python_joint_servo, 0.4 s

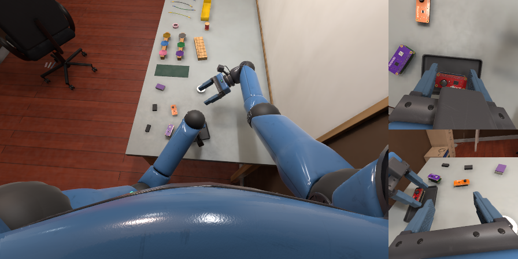R joints 4 43 35 57 -101 71, 609 -73 899, -23 84 -49, 97 26 0, 80. L joints -37 6 102 -14 -90 40, 472 -13 838, 37 2 -93, 8 -100 1, 64. Torso joints 680. Camera 93 -4 1585, 43 -2 -90, -4 -100 0
right.servo_j([0.076, 0.759, 0.617, 0.994, -1.762, 1.232])
right.gripper.move(0.080)
left.servo_j([-0.645, 0.096, 1.775, -0.242, -1.570, 0.692])
left.gripper.move(0.064)
torso.move(0.680)

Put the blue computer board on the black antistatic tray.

right.servo_j([0.086, 0.814, 0.512, 0.978, -1.740, 1.185])
left.servo_j([-0.665, 0.101, 1.748, -0.276, -1.555, 0.791])
left.gripper.move(0.050)
